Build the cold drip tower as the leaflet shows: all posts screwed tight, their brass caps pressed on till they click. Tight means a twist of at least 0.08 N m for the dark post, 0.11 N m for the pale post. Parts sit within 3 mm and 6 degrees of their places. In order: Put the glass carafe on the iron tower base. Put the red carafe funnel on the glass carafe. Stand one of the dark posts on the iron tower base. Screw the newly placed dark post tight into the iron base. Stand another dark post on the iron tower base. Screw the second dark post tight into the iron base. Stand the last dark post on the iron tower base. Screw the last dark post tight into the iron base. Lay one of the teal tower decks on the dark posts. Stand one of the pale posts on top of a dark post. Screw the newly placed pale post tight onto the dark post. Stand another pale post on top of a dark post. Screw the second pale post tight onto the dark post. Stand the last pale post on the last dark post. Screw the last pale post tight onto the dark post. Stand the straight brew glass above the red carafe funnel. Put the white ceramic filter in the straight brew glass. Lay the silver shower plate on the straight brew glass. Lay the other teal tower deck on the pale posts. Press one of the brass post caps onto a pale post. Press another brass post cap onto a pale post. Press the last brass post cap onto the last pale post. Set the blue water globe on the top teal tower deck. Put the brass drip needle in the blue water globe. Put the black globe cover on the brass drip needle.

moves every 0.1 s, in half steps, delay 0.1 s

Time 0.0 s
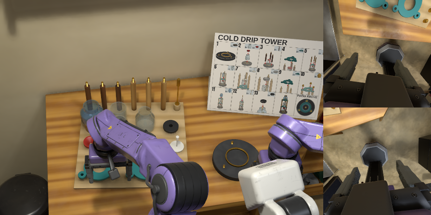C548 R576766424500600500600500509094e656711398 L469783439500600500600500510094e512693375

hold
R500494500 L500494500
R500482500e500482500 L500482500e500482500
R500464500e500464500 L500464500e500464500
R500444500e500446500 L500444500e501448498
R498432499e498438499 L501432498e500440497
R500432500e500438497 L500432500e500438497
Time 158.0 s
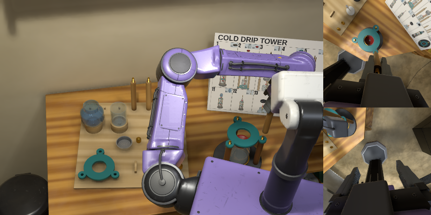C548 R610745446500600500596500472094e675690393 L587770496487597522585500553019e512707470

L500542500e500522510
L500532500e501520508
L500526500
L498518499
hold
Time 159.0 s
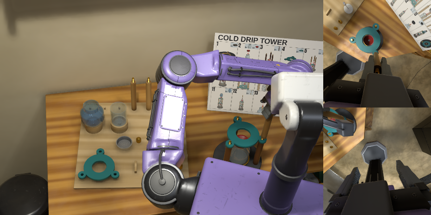C548 R610745445500600500596500472094e675690393 L587775496487596523585499553019e512710472

L499476502
L499468502
L500466500e501488496
L500476497
hold
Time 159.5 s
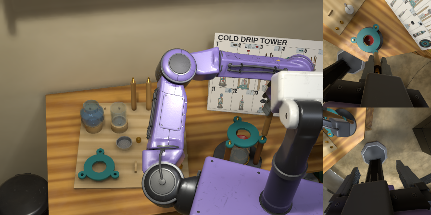C548 R610745446500600500596500472094e675690393 L587772496487597522585500553019e512708471

hold
hold
hold
hold
L498514499
L497526500
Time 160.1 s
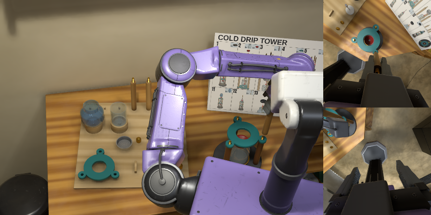C548 R610745446500600500596500472094e675690393 L587771496487597522585500553019e512708471

L496528502
hold
L499508502
hold
hold
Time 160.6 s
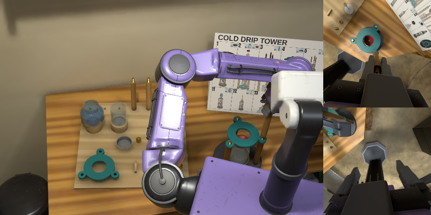C548 R610745446500600500596500472094e675690393 L587774496487597522585500553019e512709471

hold
L500508500
L500514500
L500520500
L500522500e502514507
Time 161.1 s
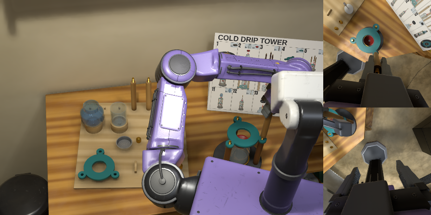C548 R610745446500600500596500472094e675690393 L587775496487597522585500553019e512709471

Le501512506
hold
hold
L500504500
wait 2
L500504500500500500510
